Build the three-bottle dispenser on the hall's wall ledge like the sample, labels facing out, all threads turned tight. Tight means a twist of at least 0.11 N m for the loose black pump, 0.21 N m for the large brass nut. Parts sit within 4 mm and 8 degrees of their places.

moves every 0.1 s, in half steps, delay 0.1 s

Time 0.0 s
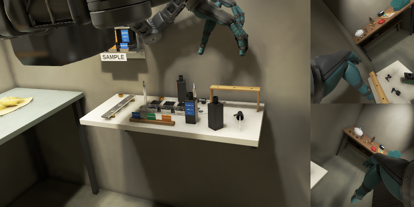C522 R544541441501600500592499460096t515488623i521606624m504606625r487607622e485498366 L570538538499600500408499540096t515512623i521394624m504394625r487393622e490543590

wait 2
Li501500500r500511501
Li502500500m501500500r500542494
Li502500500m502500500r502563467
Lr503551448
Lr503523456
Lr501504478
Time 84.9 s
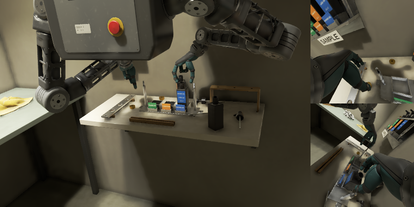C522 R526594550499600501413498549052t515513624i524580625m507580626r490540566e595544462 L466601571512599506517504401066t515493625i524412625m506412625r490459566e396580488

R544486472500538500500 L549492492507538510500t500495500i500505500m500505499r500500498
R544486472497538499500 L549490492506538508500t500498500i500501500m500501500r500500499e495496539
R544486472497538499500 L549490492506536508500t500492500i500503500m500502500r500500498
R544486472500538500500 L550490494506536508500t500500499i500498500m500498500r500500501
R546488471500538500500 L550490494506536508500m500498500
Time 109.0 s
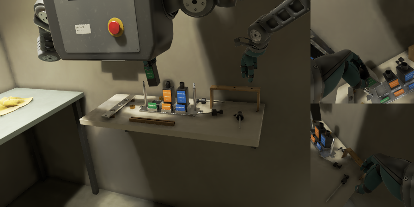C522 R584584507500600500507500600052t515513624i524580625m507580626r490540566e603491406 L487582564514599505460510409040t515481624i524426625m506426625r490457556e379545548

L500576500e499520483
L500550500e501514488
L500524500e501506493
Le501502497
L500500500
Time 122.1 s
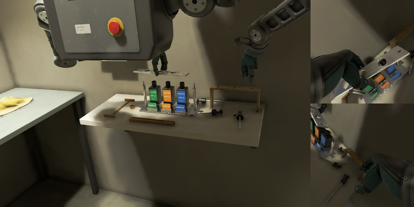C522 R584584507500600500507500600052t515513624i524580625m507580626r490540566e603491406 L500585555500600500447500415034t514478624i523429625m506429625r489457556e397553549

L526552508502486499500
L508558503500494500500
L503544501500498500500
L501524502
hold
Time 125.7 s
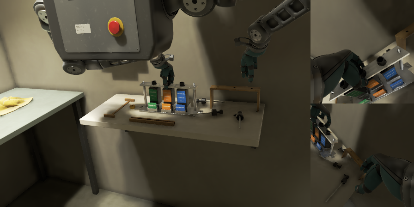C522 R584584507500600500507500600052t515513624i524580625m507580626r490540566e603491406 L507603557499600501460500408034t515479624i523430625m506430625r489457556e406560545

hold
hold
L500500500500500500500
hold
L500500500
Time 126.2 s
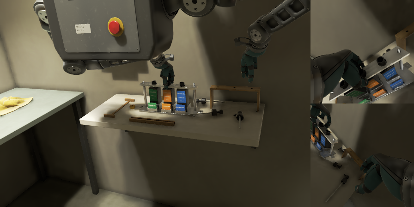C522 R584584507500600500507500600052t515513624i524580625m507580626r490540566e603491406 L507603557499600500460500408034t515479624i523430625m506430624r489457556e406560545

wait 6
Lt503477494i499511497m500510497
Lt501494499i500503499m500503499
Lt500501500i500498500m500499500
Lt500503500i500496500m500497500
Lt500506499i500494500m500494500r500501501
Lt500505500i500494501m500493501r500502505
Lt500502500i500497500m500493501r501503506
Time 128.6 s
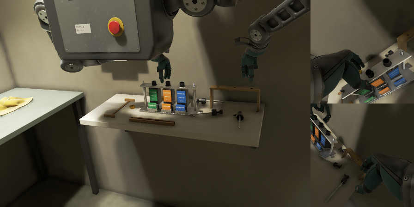C522 R584584507500600500507500600052t515513624i524580625m507580626r490540566e603491406 L503595558499600499458499409043t515482624i523424625m506423625r490460566e400557547

L396496537500520500500i500500501e371432495
L394498538500520500500
L395498535499520498500i500501500
L397502534499520498500
L400516535500520500500
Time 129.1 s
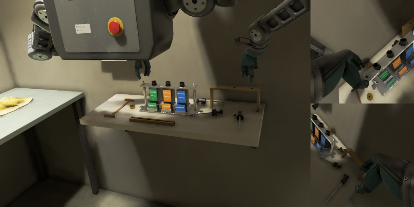C522 R584584507500600500507500600052t515513624i524580625m507580626r490540566e603491406 L474591568499600500441499419042t515482624i523425626m506425625r490460566e368539544

L410536533500518500500
L434568525498512501500
L463592514500506500500
L486602504500504500500
L496598500
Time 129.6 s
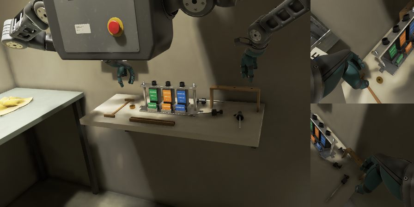C522 R584584507500600500507500600052t515513624i524580625m507580626r490540566e603491406 L454605575499600499431499427042t515482624i523425625m506425625r490460566e354526536

L501578502
L501552502
L500526500
hold
hold
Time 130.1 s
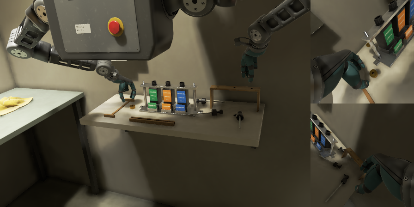C522 R584584507500600500507500600052t515513624i524580625m507580626r490540566e603491406 L454622575499600499430499428042t515482624i523425625m506425625r490460566e357535535

hold
hold
L512510493e509508505
L521522484
L523532483501500497500
L516536486
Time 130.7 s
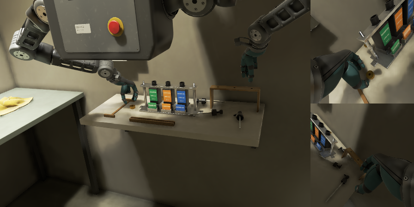C522 R584584507500600500507500600052t515513624i524580625m507580626r490540566e603491406 L457625573499600499430499428042t515482624i523425625m506425625r490460566e359537535

L508534494
L504528498
L500518500
hold
hold
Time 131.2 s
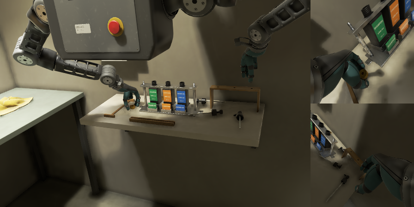C522 R584584507500600500507500600052t515513624i524580625m507580626r490540566e603491406 L458632572500600500430500428042t515482624i523425625m506425625r490460566e362543534

Lt500495500i500505500m500505500
hold
Li500505500m500505500
Lt500496500i500505500m500505500
Lt500496500i500505500m500505500
Lt500496500i500505500m500505500
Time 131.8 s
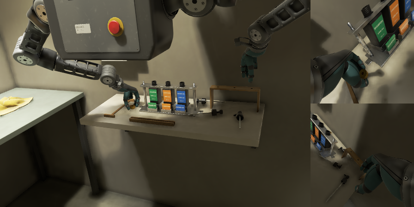C522 R584584507500600500507500600052t515513624i524580625m507580626r490540566e603491406 L458632572500600500430500428032t515478624i523431625m506431625r490460566e362543534

Lt500496500i500505500m500505500
Lt500495500i500505500m500505500
Lt500498500i500506500m500505500
Lt500496499i500502499m500501499
Lt501488497i499505498m500504498r500500498
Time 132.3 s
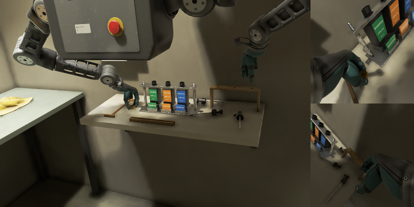C522 R584584507500600500507500600052t515513624i524580625m507580626r490540566e603491406 L458632572500600500430500428023t515476625i524437626m506438626r490460566e362543534

Lt502479494i499507497m500507496r500500497
Lt502478494i498509497m499508496
Li498511496m499509496r500500497
Li498511497r500500497
hold
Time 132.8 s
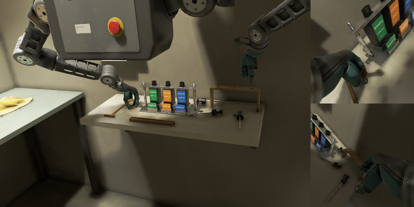C522 R584584507500600500507500600052t515513624i524580625m507580626r490540566e603491406 L458632572500600500430500428021t514474624i523437625m506438625r490460562e362543534

Lm500508497r500499497
L500498500
L500482500
L500458500r500499498
L500430500
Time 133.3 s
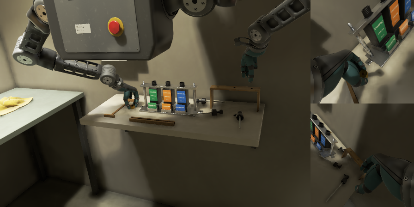C522 R584584507500600500507500600052t515513624i524580625m507580626r490540566e603491406 L458631572500600500431500428021t514474624i524437626m506438625r490459558e361542534

L500410500
L504400500t503480494r500499499
L511398500
L530404498
L553416496498500501500e524500529
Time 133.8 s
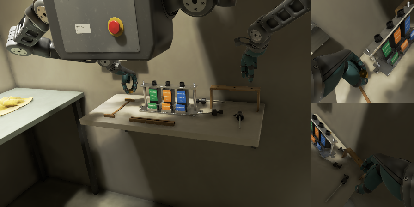C522 R584584507500600500507500600052t515513624i524580625m507580626r490540566e603491406 L459608572500600500431500428021t514474624i524437626m506438625r490457556e356532536

L573434496
L577452497
L557484497
L532506499500502500500
L513512499
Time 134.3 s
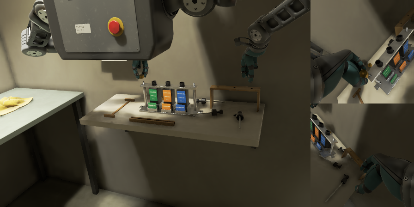C522 R584584507500600500507500600052t515513624i524580625m507580626r490540566e603491406 L476593571500600499430499428021t515473624i524437626m506438625r490457556e367537544

L504504500500500500500
hold
hold
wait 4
L497500499499500498500
L497502499
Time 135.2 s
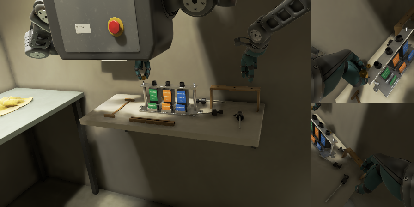C522 R584584507500600500507500600052t515513624i524580625m507580626r490540566e603491406 L477594571500600499430499428021t515473624i524437626m506438625r490457556e369539544

L497506499
L500508500
L500510500
L500510500
L500512500
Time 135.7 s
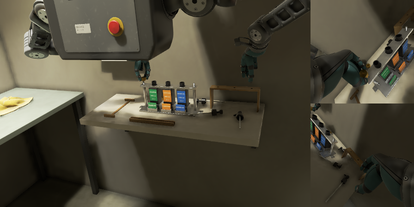C522 R584584507500600500507500600052t515513624i524580625m507580626r490540566e603491406 L477596571500600499430499428021t515473624i524437626m506438625r490457556e368539544

L500510500
L500510500
L500508500
L500508500
L500506500
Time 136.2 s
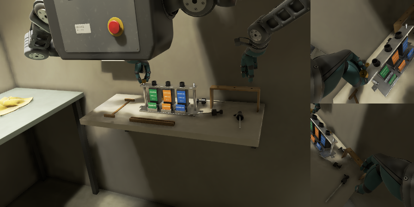C522 R584584507500600500507500600052t515513624i524580625m507580626r490540566e603491406 L477598571500600499430499428021t515473624i524437626m506438625r490457556e369540543

L500506500
L500504500
L500506500
hold
L500500500
hold
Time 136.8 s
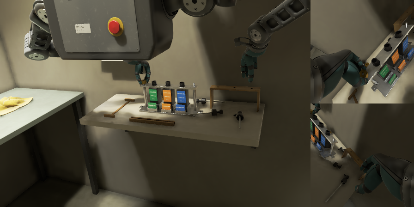C522 R584584507500600500507500600052t515513624i524580625m507580626r490540566e603491406 L477599571501600499430500428021t515474624i524438626m506439625r490457556e369541543

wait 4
Lt502486496i499508497m500505498
Lt501496499i500502499m500502499
Lt500501500i500499500m500499500
Lt500503500i500496500m500497500
Lt500505500i500493500m500493500
Lt500507500i500490500m500489500r500502504
Lt500503500i500493500m500492500r500501505
Lt500499500i500497500m500496500r500501505
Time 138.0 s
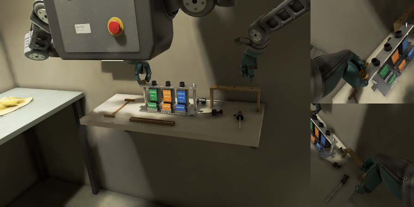C522 R584584507500600500507500600052t515513624i524580625m507580626r490540566e603491406 L477599571500600499430499428034t515480624i524430625m506431625r490458557e369541543

Lt500503500i500495500m500495500r500501505
L503500503501500502500r500501505
L508500514503500501500
L508500542i500499500
L509498561
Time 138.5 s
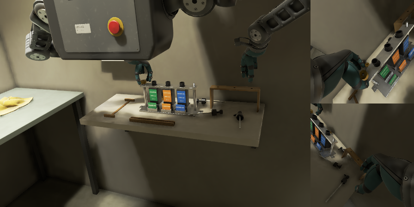C522 R584584507500600500507500600052t515513624i524580625m507580626r490540566e603491406 L478600572500600499430499428046t514484624i524423626m506423625r490459565e370541543

L536498547t500497500
L562498512t501494500
L547502464500500500500t503495500
L511502436
L463504446t506502501
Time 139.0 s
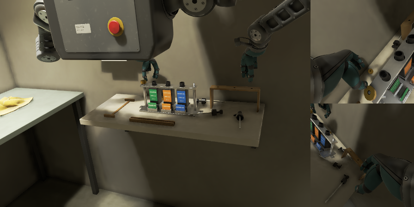C522 R584584507500600500507500600052t515513624i524580625m507580626r490540566e603491406 L487599579500600500430500429042t511480624i524423626m506423625r490459566e379545547

L435506482t503506501
L449504533t499508501
L484502564t493507501e499482513
L532498554t492499500
L562496517t494492500
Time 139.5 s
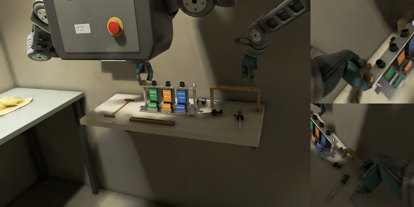C522 R584584507500600500507500600052t515513624i524580625m507580626r490540566e603491406 L478600578499600499430499428055t519493625i524423626m506423625r490459566e372541545

L550500465t500490500
L515502434t506493500
L464506444t508500500
L435506482t506507501
L447504534t500510501
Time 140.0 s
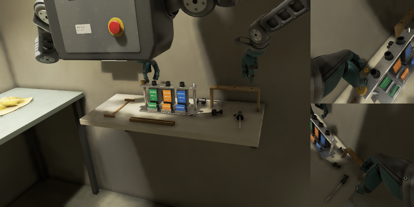C522 R585584507500600500507500600052t515513624i524580625m507580626r490540566e603491406 L485599572500600500430500429036t517474623i524423626m506423625r490459566e376545545

L482502565t493509501
L530498554
L562498517t493492499e555522522
L550500465t499490499
L515500434t506493500
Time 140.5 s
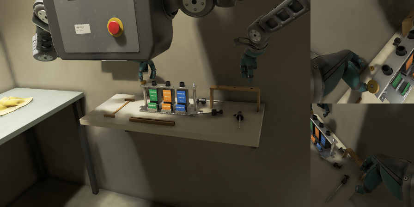C522 R584584507500600500507500600052t515513624i524580625m507580626r490540566e603491406 L482600581499600500430499428054t510492624i524423626m506423625r490459566e377544547

L464506444t508500501
L435508482t506508502
L447506534t500512502
L482502565t493510501
L530498554t492501500
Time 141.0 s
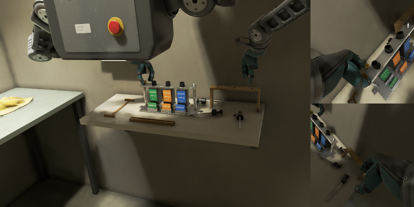C522 R584584507500600500507500600052t515513624i524580625m507580626r490540566e603491406 L479600574500600499430499429049t524486625i524423626m506423625r490459566e371542544

L562498517t493492500
L550500465t499491500
L514500433t506492500e501510493
L464504444t508500501e462486484
L435508482t506508501e444470481
